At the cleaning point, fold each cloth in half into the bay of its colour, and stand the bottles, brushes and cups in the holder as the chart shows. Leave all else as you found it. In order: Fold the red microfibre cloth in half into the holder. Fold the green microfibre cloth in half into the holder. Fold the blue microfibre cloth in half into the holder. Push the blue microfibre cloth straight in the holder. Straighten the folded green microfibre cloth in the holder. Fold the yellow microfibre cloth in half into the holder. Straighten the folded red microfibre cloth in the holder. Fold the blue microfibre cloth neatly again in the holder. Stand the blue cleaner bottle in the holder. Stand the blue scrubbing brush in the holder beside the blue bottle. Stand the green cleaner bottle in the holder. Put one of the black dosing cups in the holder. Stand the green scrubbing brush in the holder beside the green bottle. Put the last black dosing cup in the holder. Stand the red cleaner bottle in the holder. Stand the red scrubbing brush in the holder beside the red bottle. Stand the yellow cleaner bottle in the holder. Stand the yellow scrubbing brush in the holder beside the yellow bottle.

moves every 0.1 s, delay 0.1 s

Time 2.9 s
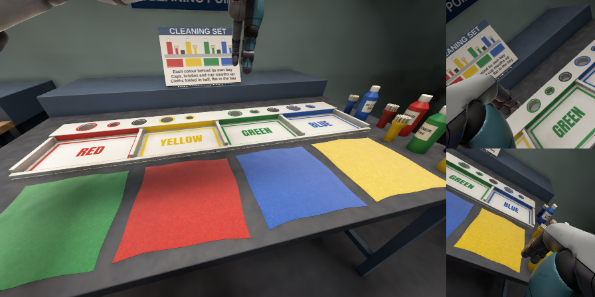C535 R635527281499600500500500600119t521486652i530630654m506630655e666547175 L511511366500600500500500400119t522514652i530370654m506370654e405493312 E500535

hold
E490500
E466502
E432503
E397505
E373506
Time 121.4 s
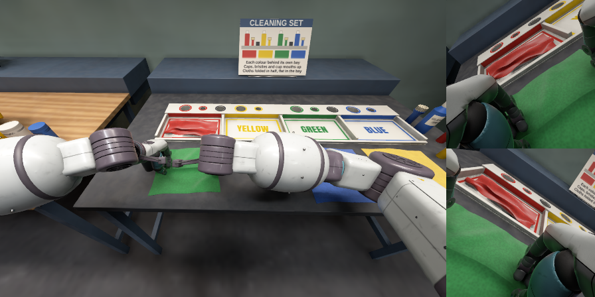C545 R490620344500600506502494600014t522542653i530577655m506577654e604585308 L443619344501600501498501400012t522456653i530423654m506423654e339560264 E500546

Rt499490502
hold
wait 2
R500502501t500492501
R500502503
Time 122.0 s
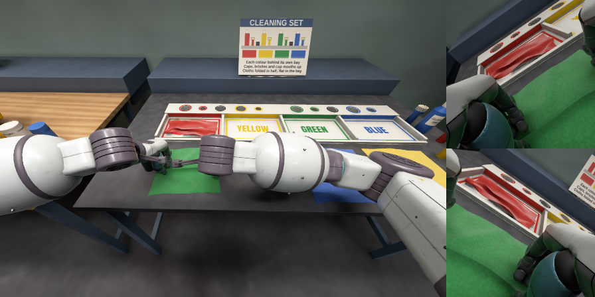C545 R490619344500600507502493600017t521539653i530577655m506577654e604585308 L443619344501600501498501400012t522456653i530423654m506423654e339560264 E500546

R500503504t500492501
R500502504
R500502504t499496501
R500503505t499498501
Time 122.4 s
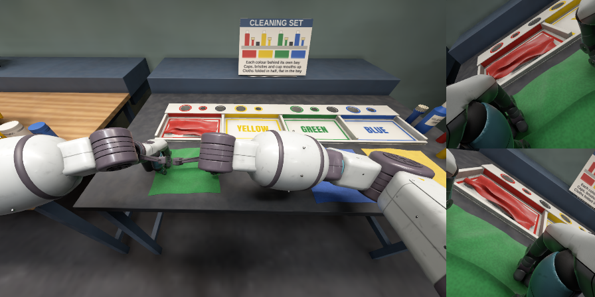C545 R490619345500600506502494600023t521534654i530577655m506577654e604585308 L443619344501600501498501400012t522456653i530423654m506423654e339560264 E500546

R500503505t499500500
R500503505500500500500t500503500
R500503505499500500500t500506499
R500502505497500500500t500508499
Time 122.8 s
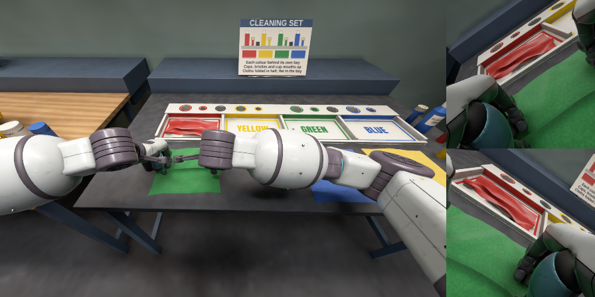C545 R490619347500600505502495600027t521529655i530577655m506577654e604584308 L443619344501600501498501400012t522456653i530423654m506423654e339560264 E500546

R500502505497500500500t500510498
R500502503497500500500t501508499
Rt501507499
R500501500
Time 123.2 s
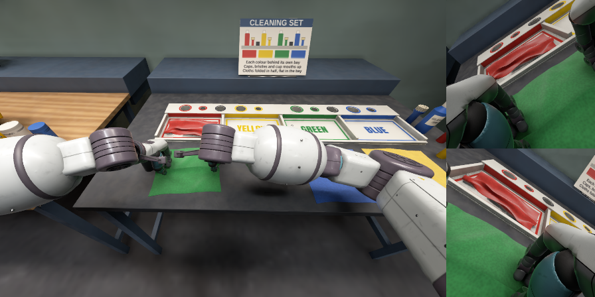C545 R490620348500600501502499600018t521538653i530577655m506577654e603584308 L443619344501600501498501400013t522456653i530423654m506423654e339560264 E500546

Rt500503499
hold
Rt500501499
Rt500499500
Rt500497501
hold
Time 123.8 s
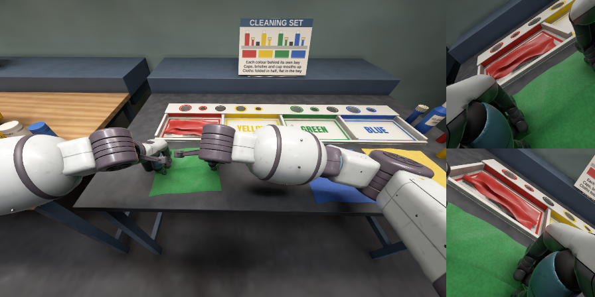C545 R490620348500600501502499600015t521542652i530577655m506577654e603584308 L443619344501600501498501400013t522456653i530423654m506423654e339560264 E500546

R500501500t500499501i500499500
R500502500 L500502500499500500500t500503500
R500502500499500500500 Lt500504500
R500503500t500499500
Rt500501500i500498500m500498500 Lt500501500i500502500m500502500
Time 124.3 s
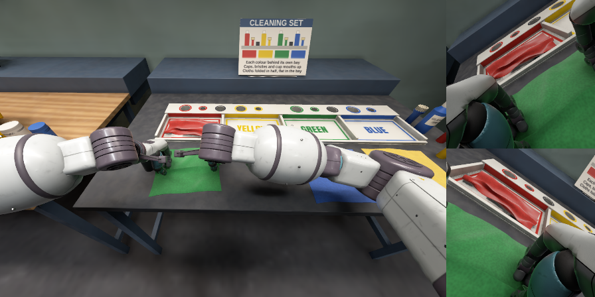C545 R490620348500600500502500600015t521541653i530576655m506577654e603584308 L443619344501600500498500400015t522458653i530423654m506423654e339560264 E500546

Rt500504499i500496499m500499500 L500503500t500496499i500503499
Rt501509498i500493498m500498499 Lt501488497i499507498m500503499
Rt501513496i500492497m500497498 Lt502481494i499512496m501505498
Rt502517495i500491497m500495498 Lt502484495
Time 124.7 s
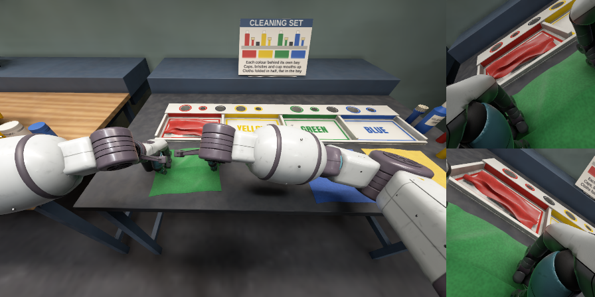C545 R490620348500600500502500600009t522544653i530571654m506575654e603584308 L443619344501600500498500400006t522452651i530427653m506425654e339560264 E500546

R500502501t502516494i500492497m500495498 Lm500505498
Lt501493498i500506498m500504499
R500502500i500493497m500497499 L500502500
Rt501508497 Lt501493498i500507498m500502500
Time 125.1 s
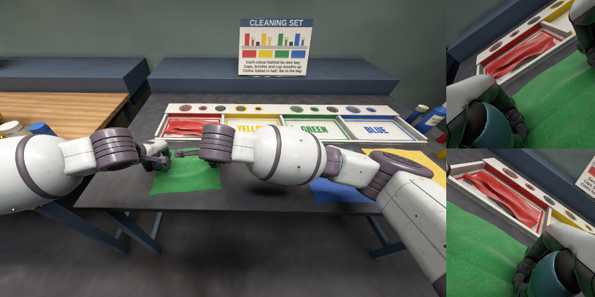C545 R490620348500600500502500600000t522555649i530567652m506571652e603585308 L443619344501600500498500400000t522444649i529431652m506430652e339560264 E500546

R500502501i500493498 L499502500m500502500
R500503501 Li500508498m500502500
Rt502509497m501498500 Lm500502500
L500503501t501494498i500507498
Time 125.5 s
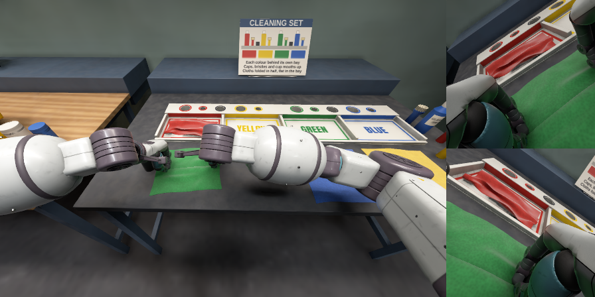C545 R490620348500600500502500600000t522554650i530567652m506570652e603585308 L443619344501600500498500400000t522444649i530431653m506432652e339560264 E500546

Rt501508498 Lt501496499i500506498
Rt502510496i499493497m500498499 Lt502491497i500508497m500502499
Ri499492497m500497499 Li499509497
R499502500t502511496 Lt502490496
Lt502490496m500502500
R500503501
Li500510497
Lt502489496
Rm500497499 Li500510496
L500503500i500510496m500502499
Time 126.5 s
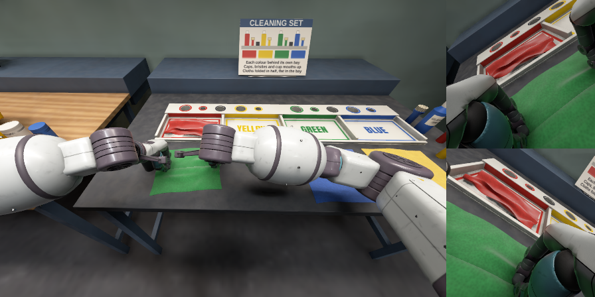C545 R490620348500600500502500600000t521554650i530567653m506569652e603585308 L443619344501600500498501400000t521444650i530432653m506434652e339560264 E500546

hold
R500501500i500491497 L500501500
R500499500 L500499501
R500496500 L501496501
R499493500t502512496 L501493501
R499490499m500497499 L501490500
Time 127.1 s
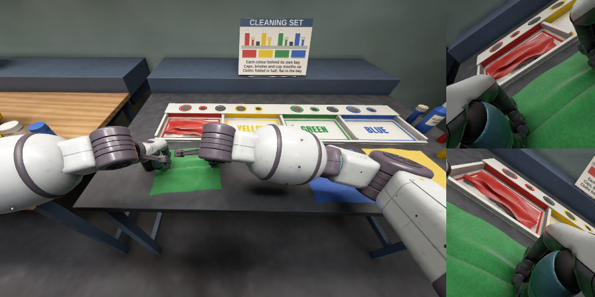C545 R490619348500600500502500600000t521555650i530566653m506569653e603585308 L443618344501600500498500400000t521444650i530432653m506435652e339560264 E500546

R499490499 L500490500500500501500
R499490499m500496499 L500491500
R500491500i499490496 L501491501t500509503i500498501m500496502
R500494500 Lt500505503i500501501m500500502
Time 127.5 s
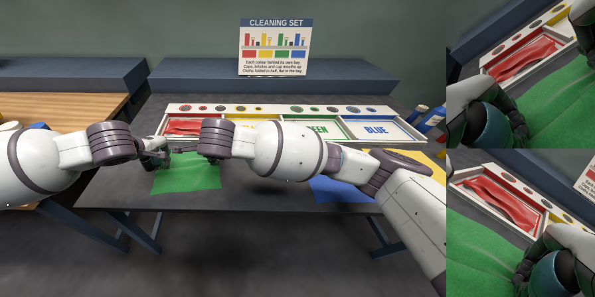C545 R489615347500600500502500600000t521555650i531567653m506569653e603583309 L443614344500600500498500400000t521444650i530432654m506435652e339559265 E500546

Rt502512495 L500497500t500504503i500502501m500501502
L500500500499500500500i500504500m500503501
R500500500 Lt501497499i500503499m500501500
L500500500t502488496i499509497m500503499
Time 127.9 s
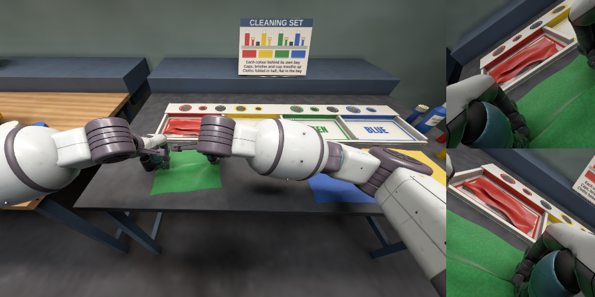C545 R489614347500600500502500600000t521555650i530566653m506569653e602583310 L443613344500600499498499400000t521449653i530433655m506435654e339559265 E500546

L500500500t502481493i499513495m500505497
Lt501490497i499508498m500503499
Lt501494498i500505498m500501499
Lt501500499i500501499m500498500
L500501499t501503500i500499500m500497501
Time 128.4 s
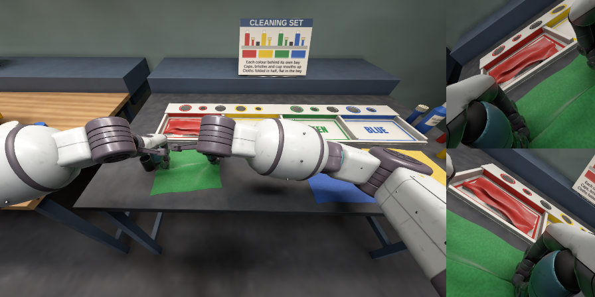C545 R489614347500600500502500600000t520555650i530566653m506569653e602583310 L443613344500600499498499400000t520447652i530434655m506436653e339559266 E500546

Lt500509500i500494500m500493501
L501501498501500500500t500506501i500497500m500496501
L501502499t500507501i500494500m500494500
L500503499i500497500m500497500
